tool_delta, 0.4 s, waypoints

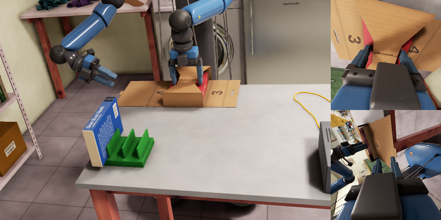R -293 643 1365, 84 50 -21, -49 86 12, 28. L -6 644 1292, 0 100 0, -97 0 24, 86. Base. Camera 700, -7 51 86, 99 13 0

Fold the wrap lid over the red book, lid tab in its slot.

R500504502 L498496476 B500500500
